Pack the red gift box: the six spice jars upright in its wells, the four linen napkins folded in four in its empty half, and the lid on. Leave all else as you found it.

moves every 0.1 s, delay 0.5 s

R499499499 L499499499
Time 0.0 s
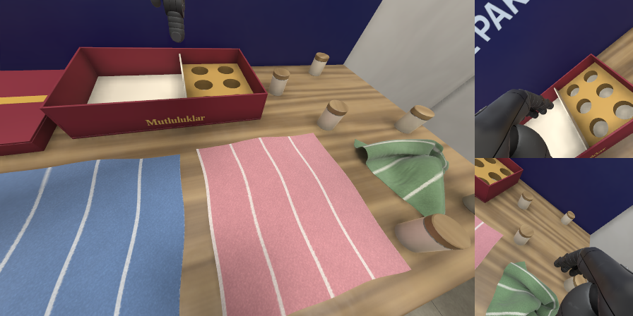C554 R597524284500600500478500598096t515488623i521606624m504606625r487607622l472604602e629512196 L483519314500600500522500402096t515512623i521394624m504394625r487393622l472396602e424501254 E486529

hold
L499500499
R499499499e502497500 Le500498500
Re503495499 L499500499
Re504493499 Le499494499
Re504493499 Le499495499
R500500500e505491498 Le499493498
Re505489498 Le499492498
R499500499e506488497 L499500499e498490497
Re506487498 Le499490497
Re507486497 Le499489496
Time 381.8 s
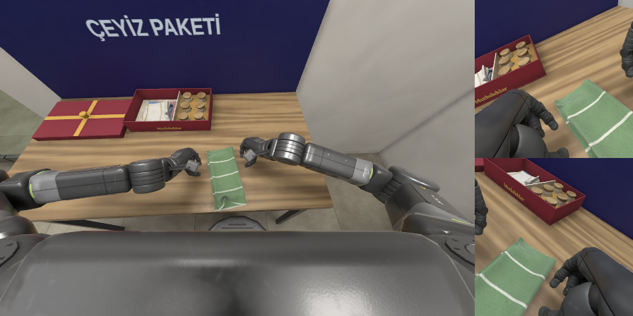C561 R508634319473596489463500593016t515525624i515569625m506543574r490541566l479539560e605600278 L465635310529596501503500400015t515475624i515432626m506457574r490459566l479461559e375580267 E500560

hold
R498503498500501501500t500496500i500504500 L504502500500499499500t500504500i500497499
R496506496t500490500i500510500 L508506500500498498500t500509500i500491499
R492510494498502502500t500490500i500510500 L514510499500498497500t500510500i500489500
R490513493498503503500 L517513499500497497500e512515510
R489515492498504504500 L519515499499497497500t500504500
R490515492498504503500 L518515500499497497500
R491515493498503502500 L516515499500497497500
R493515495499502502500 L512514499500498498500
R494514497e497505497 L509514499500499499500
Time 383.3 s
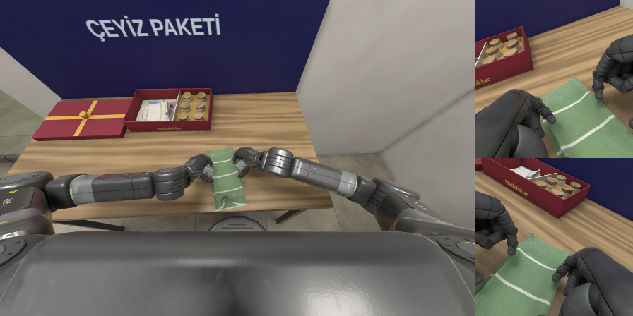C561 R500645314465593487469502595032t515514624i515579625m506543574r490541566l479539560e600609273 L477645310536593502510499401032t515486624i515420626m506456574r490459566l479461559e384592272 E500560

R500500500
hold
hold
hold
hold
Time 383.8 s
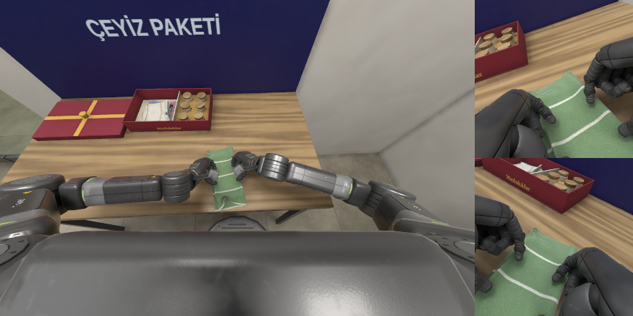C561 R499649314465593487470502595032t515514624i515579625m506543574r490541566l479539560e599610273 L478650310536593502510499401032t515486624i515420626m506456574r490459566l479461559e386594272 E500560

R500499501
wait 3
R500501500 L501501500
R500502500 L501502500
R500504500 L500504500
R500504500 L500504500
R500505500 L500505500
R500505500 L500505500
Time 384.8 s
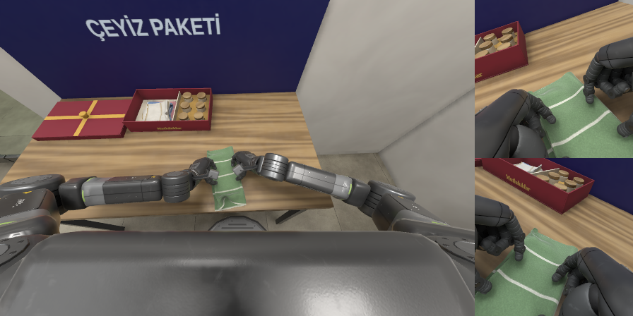C561 R499649314465593488470501595032t515514624i515579625m506543574r490541566l479539560e599610273 L478650310536593502510499401032t515486624i515420626m506456574r490459566l479461559e386594272 E500560

R500505500 L500505500
R500505500 L500505500
R500504500 L500504500
R500503500 L500503500
hold
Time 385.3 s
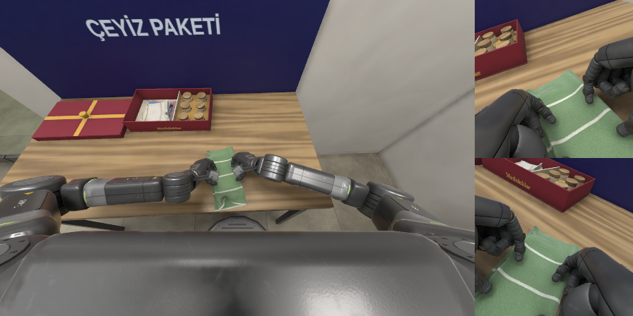C561 R499652314465593487470502595032t515514624i515579625m506543574r490541566l479539560e599611272 L478652310536593502510499401032t515486624i515420626m506456574r490459566l479461559e386595271 E500560

hold
R501502499t500506500i500495500 L500503499t500494500i500505500
R501502498 L500503498
R501502497 L501503497
R501502497t500504500i500496500 L501503496t499496500i500505500
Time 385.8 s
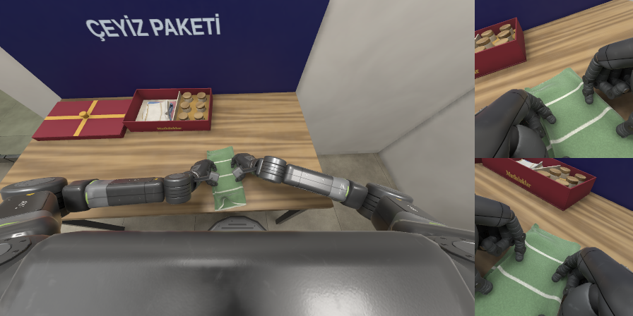C561 R498653314465593488470501595032t515514624i515579625m506543574r490541566l479539560e598611272 L478653310536593503510499401032t516486624i515420626m506456574r490459566l479461559e386596271 E500560

R502502497t500504500i500496500 L501503496t499496500i500505500
R502502497t500504500i500496500 L501503496i500506500
R501502497t500504500i500496500 Lt499497500i499506500
R501502497t499504500i499496500 L501503497t499497500i499506499
R501502496t499504500i499496500 L501503496t499497500i499507499
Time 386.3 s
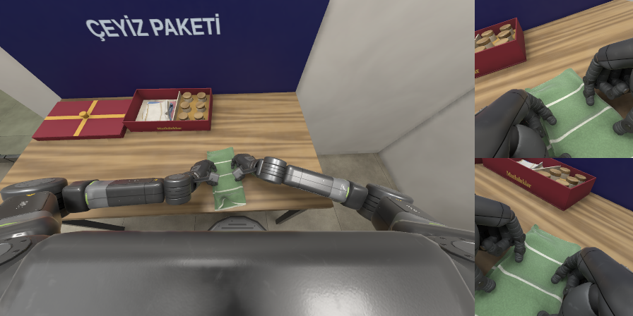C561 R498653314465593488470501595025t515519624i515576625m506543574r490541566l479539560e599612271 L478653310536593503510499401027t516482624i515423626m506456574r490459566l479461559e386596271 E500560

R502502496t500505500i500495500 L501503496t499496500i500507499
R502503497t500505500i500495500 L501503497i500505500
R502503497t500505500i500495500 L501503497t499497500i500504500
R501503497t500505500i500495500 L501503497i500504500
R501503497t500505500i500495500 L501503497t499497500i500505500
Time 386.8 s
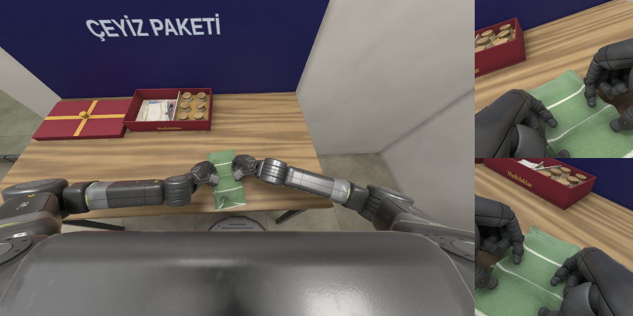C561 R499653312465593488469501595018t515524625i515572625m506543574r490541566l479539560e599612271 L479653308536593503510499401019t516477624i515428625m506456574r490459566l479461559e386596270 E500560

R501503497t500505500i500494500 L501503497i500505500
R502503497t500505500i500494500 L501503497t500498501i501506500
R502503497t500505500i501494500 L501503496t500497501i501506500
R502503497t500506500i501493500 L501503496i501506500
R502503497t500506500i501493500 L501503497t499497500i500506500
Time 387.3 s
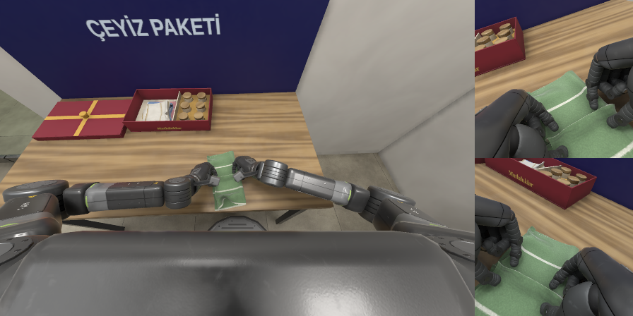C561 R499653311465593488469501595009t515531625i515566626m506543574r490541566l479539560e599612270 L479653307536593503510499401011t515472624i515434625m506456574r490459566l479461559e386597270 E500560

Rt500506499i501493499 L501503498t499497500i500507499
R501503498t500508499i501492498 L501503498t499496500i501508499
Rt499506499i500495499 Li501508498
R501503499t500511496i501488496m500500499r500500499l500500499 L500503499t500495500i501503499
Rt501518493i503479493m500500497r500500497l500500497 Lt500496499i501508498
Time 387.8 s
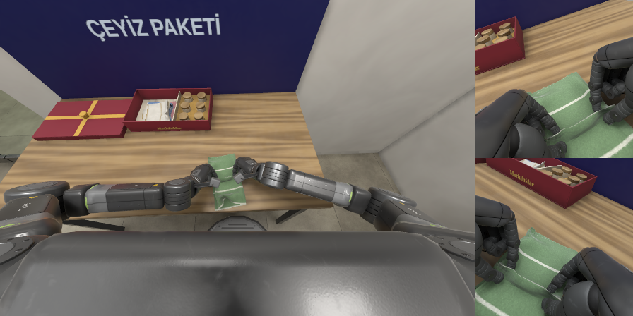C561 R499653310465593488469501595000t515537625i516558626m506543574r490541566l479539560e600612269 L479653306536593503510499401002t516466624i516441626m506456574r490459566l479461559e386597269 E500560

Rt502524490i505475489l501500497 Lt501488496i503516495m500500498r500500498l500499499
Rm500500497r500500497 Lt501481493i504524491m500500497r500500497l501500497
Rm500500497r500500497l501501498 Lt501479492i504525490m500500497l501500497
Rm500500497l501501498 Lm500500497r500500497l501500497
Rm500500497r500500497l500500498 Lm500500497r500500497
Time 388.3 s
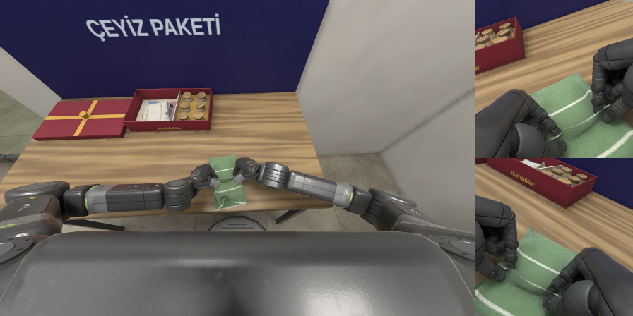C561 R499653309465593488469501595000t515540625i516555627m506544573r490541565l478539559e600612269 L479653305537593503510499401000t516464625i516443627m506456574r490459566l479461559e386598269 E500560

Rm500500497l500500498 Li504523490m500500497l500500498
R501502501m500500497r500501497l500500498 Lm500500497r500500497l500500498
R501499501m500500497l500501498 L500500500m500500497l500499498e500497503
R501496502m500500497r500501498l500501498 L500496500m500500497r500499497l500499498
R501490503t502522491i504477490m500501498r499501498 L500491502m500500497l500499498
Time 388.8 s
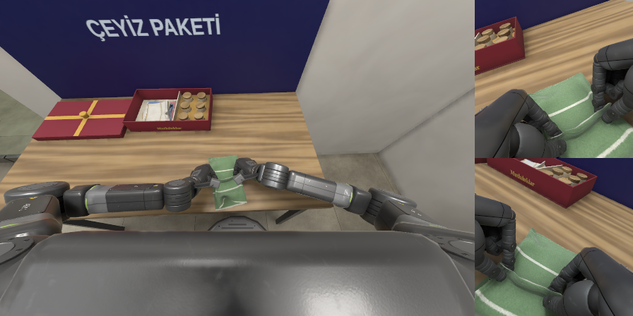C561 R499653309465593488469501595000t515540625i516555626m506544568r490541561l479540555e600612269 L479653305537593503510499401000t516463625i517447626m506456570r490459562l479461556e386598269 E500560

R501486503t501516494i503482493l500501499 L500487502
R500484503t501512496i502487496m500501499r500501499 L500485503m500499498r499499499l500499499
R500485503r500501499 L500485503r499499499
R500485504499500499500 L500485504l500499499
R500485504 L500485504499501499500r500499499
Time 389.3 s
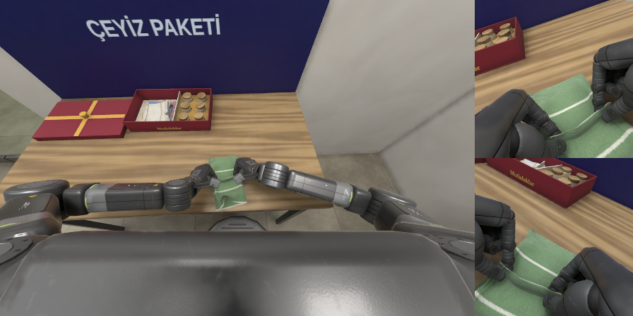C561 R499653309465593487470501595000t515540625i516555626m506544564r490542557l478541552e600612269 L479653305536593502510499401000t516463625i516447626m506456565r491459558l479460553e386597270 E500560

R500483505 L500484505
R500483506499501500500 L500482507499501500500
R500482507498501500500e498492513 L501481508498501500500e499488511
R501481508497502500500e498491515 L501480509498501500500
R501480509 L501480511497502499500
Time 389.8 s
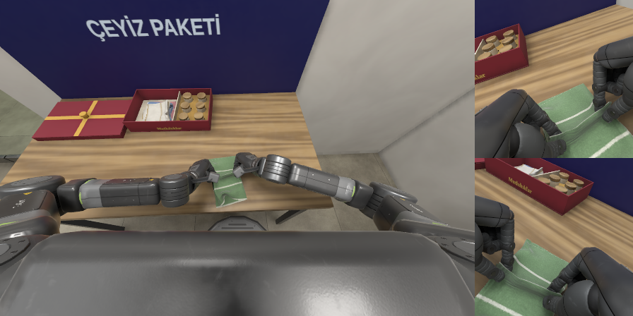C561 R499645311466593487470502595000t515540625i516555627m506545563r490543556l478542551e599610273 L479645307537593502510498400000t516463625i516447626m506455563r490458556l478458551e385594272 E500560

R501480510498502499500 L502480511497502499500
R502480510497501499500 L502480512
R503481511497502499500 L503481512498502500500
R505482512497502500500 L504482514496502500500
R507483513496503500500 L507482515495503499500
